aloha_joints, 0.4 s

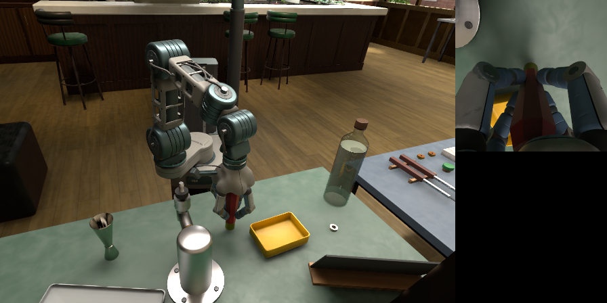R joints 36 -69 -1 117 0 65 -100, 449 71 1004, 0 0 -100, -69 73 0, 29, tips 0 -23 157, 24 0 157, 0 25 158, -25 0 157. Torso joints 582. Base. Camera 987 -54 1556, -82 16 -55, 17 98 4
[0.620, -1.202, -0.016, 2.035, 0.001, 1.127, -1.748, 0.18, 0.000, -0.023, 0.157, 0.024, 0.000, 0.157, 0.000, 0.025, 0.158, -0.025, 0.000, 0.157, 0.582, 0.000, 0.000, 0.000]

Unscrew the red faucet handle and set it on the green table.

[0.621, -1.198, -0.015, 2.042, -0.005, 1.117, -1.708, 0.09, 0.000, -0.020, 0.156, 0.017, 0.001, 0.155, -0.001, 0.016, 0.155, -0.017, 0.001, 0.153, 0.582, 0.000, 0.000, 0.000]
